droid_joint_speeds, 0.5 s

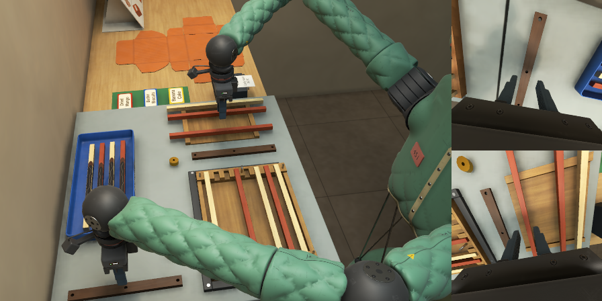R joints 133 58 -124 116 -69 84 52, 666 -320 99, 0 0 -100, -3 -100 0, 28. L joints 108 27 -106 66 -73 89 36, 980 187 77, 0 0 -100, -2 -100 0, 40. Torso joints 449. Camera 865 814 966, -14 -73 -67, -98 18 0

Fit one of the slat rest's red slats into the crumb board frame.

[-0.04, 0.01, -0.01, 0.02, -0.04, -0.04, 0.02, 0.75, 0.00, 0.00, 0.00, 0.00, 0.00, 0.00, 0.00, 0.64, 0.000]
